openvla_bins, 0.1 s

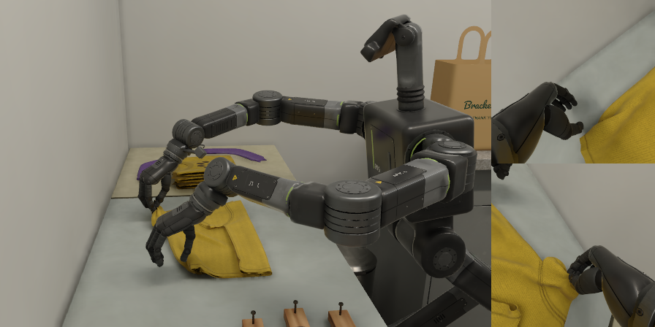R -250 118 1371, -6 95 30, -81 13 -57, 0, tips 15 49 120, 20 58 126, 4 57 125, -13 51 122, -28 53 109. L -164 206 1089, -8 95 30, 98 3 17, 36, tips 15 -22 125, 21 -72 126, 4 -72 125, -13 -73 122, -28 -75 109. Base. Camera 587, 1 -95 -31

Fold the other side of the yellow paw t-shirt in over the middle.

130 123 127 128 132 130 0 128 128 128 128 128 128 128 128 128 128 128 128 128 128 128 128 125 129 128 128 128 107 128 128 128 128 127 128 128 127 128 128 127 128 128 127 128 128 128 128
